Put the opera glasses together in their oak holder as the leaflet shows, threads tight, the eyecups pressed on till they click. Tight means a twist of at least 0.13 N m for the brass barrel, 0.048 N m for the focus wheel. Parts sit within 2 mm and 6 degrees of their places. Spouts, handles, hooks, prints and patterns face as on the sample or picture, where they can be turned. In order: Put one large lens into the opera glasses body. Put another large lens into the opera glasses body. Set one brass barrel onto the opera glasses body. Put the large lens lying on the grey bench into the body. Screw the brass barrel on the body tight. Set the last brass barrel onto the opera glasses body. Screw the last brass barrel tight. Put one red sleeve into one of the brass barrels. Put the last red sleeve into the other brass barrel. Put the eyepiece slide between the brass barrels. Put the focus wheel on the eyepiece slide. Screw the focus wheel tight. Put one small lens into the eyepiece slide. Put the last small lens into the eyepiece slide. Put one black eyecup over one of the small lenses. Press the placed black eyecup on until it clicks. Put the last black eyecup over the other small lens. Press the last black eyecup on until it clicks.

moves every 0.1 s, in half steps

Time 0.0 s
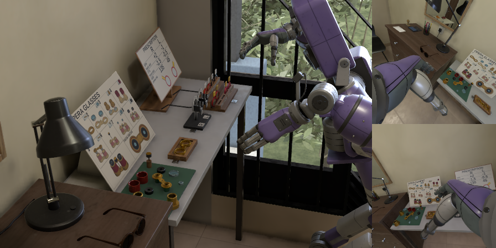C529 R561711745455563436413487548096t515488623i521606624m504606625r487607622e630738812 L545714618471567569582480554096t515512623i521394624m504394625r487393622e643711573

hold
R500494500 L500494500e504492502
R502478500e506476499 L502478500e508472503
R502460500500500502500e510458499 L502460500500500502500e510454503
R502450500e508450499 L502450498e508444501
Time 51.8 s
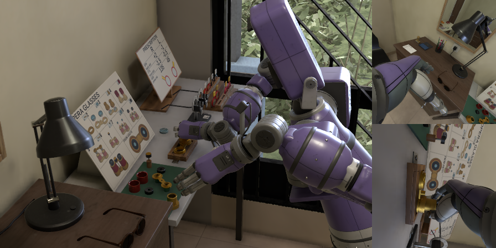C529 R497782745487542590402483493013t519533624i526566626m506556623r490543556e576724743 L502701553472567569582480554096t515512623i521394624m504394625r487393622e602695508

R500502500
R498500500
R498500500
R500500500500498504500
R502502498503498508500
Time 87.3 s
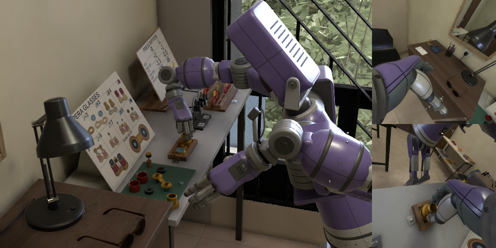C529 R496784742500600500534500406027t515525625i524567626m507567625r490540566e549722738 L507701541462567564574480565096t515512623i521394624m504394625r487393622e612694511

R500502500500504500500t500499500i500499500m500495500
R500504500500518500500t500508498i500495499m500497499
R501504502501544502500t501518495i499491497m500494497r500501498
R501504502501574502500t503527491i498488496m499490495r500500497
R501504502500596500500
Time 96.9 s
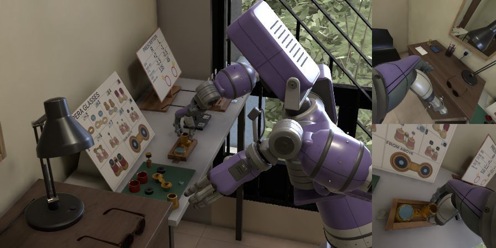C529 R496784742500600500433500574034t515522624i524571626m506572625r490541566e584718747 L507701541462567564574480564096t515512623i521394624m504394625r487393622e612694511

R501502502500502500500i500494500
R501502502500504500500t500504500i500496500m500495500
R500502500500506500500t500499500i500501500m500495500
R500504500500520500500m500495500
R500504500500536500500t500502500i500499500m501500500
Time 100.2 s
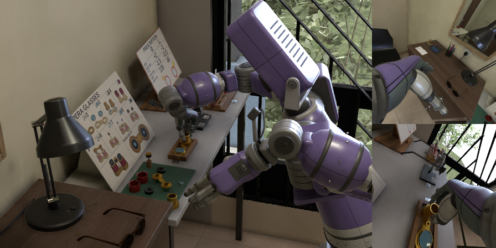C529 R496784742500600500557500582026t506525624i525564625m507567625r490543556e553727739 L507701542462567564574480565096t515512623i521394624m504394625r487393622e612694511

Rt502498500i500503500m500502500
Rt502495500i500506500m500505500r500499501
Rt505496500i499506500r500498505
Rt505498500m500502500r500499505
R500498500t505499501i499503501m500501500r500499505
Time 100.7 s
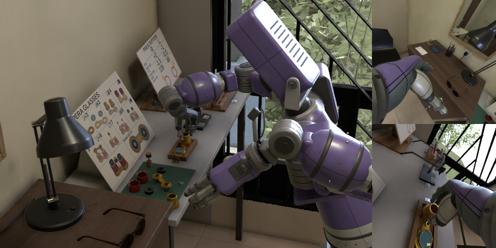C529 R496784742500600500557500582036t512521624i524571625m507572625r490542561e553727739 L507701541462567564574480565096t515512623i521394624m504394625r487393622e612694511

R500490500t503497501i500504501m500503500r500499505
R499478498i500503500r500499504e499480503
R497464488500490500500r500499503e500468504
R497456475500476500500e503462505
R495462456500458500500t501500500e505460506
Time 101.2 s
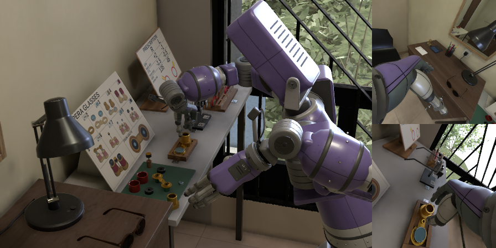C529 R496776739500600500548500588042t514518625i524575625m507575625r490540566e554721740 L507701541462567564574480565096t515512623i521394624m504394625r487393622e612694511

R493476442499446498500e507472506
R490486432499436498500e506486504
R490488430500434500500e503490501
R490494432498436501500
R490494430498436501500
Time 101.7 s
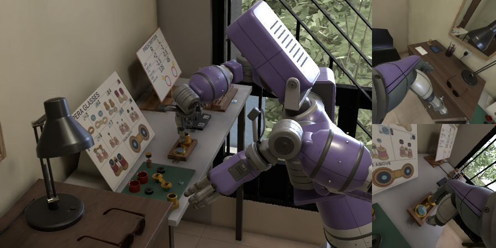C529 R493773722500600500494500600041t515518625i524575625m507575625r490540566e555717741 L507701541462567564574480564096t515512623i521394624m504394625r487393622e612694511

R490496432498436501500
R490496432500434500500
R490498430500434500500
R490498432500436500500e500492500
R490500432497436499500e499496498
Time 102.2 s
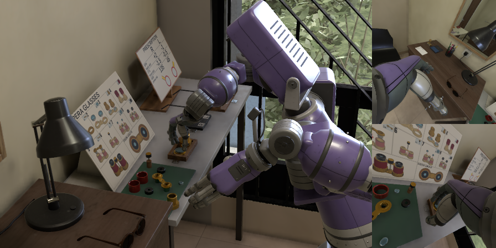C529 R491772704500600501441499580041t515518625i524575625m507575625r490540566e555716741 L507701541462567564574480564096t515512623i521394624m504394625r487393622e612694511

R490498432497436499500e503502501
R492500431498436501500e499504498
R490500430498434501500
R490500430498434501500
R490500430498434501500
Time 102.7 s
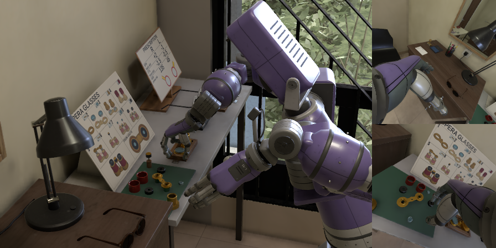C529 R488772686500600500406500535041t515518625i524575625m507575625r490540566e554717741 L507701541462567564574480564096t515512623i521394624m504394625r487393622e612694511

R490502432500434500500
R490502432500436500500
R490500432498436501500
R490502432498436501500e480494490
R490502432498436501500e474492486
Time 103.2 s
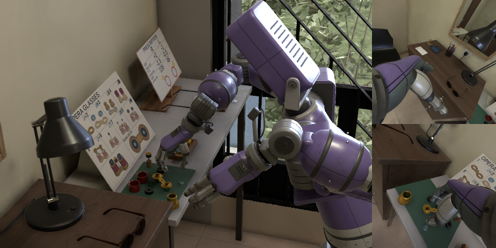C529 R486772669500600500402500478041t515518625i524575625m507575625r490540566e550717739 L507701542462567564574480565096t515512623i521394624m504394625r487393622e612694511

R489504433498436501500e471494485
R490506432500436500500e464498479
R490506434500438500500e460496475
R492510440500444500500
R493512452498456501500
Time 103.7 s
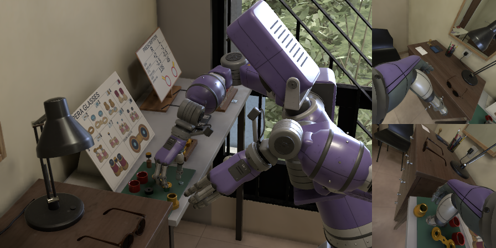C529 R484774652500600500427500432041t515518625i524575625m507575625r490540566e541716733 L507701541462567564574480565096t515512623i521394624m504394625r487393622e612694511

R497514469498468501500
R497514484500482500500
R499510494500492500500
hold
R500500500
hold
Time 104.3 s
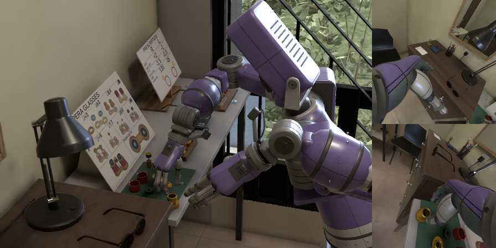C529 R483777649500600500436500424041t515518625i524575625m507575625r490540566e537717730 L507701541462567564574480565096t515512623i521394624m504394625r487393622e612694511

hold
R500504500
R502510499
R502522499
R504530498
R502536499
